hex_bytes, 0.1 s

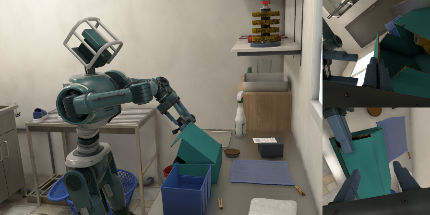R 72 467 1673, 62 77 -16, 74 -64 -19, 65. L 79 544 1720, -22 -5 -97, 71 68 -19, 2. Base. Camera 1598, -1 24 97, 100 6 0

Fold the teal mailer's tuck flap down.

80080080080080080069D800800800800800800D77800800800
